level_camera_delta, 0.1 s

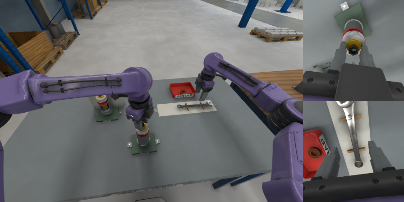R 282 486 520, -1 100 1, 12 1 -99, 59. L -40 415 275, 0 100 0, -49 0 -87, 30. Base. Head -7 46. Camera 594, 0 72 70, 100 0 0

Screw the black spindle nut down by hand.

R500500500 L500500500500430501500 B500500500
